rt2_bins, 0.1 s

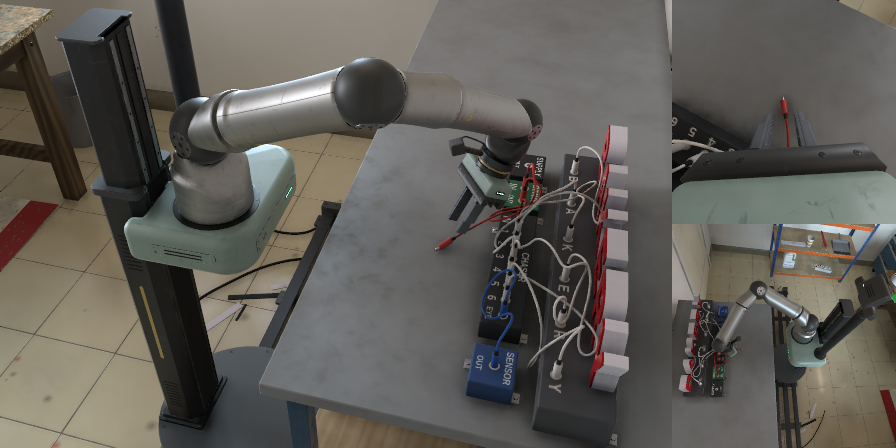R 489 100 884, -38 -23 -90, -53 85 0, 30. Base. Camera 589 -947 1764, -24 72 -65, 96 28 -4

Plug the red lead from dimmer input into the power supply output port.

0 127 127 126 129 126 130 186 128 128 128
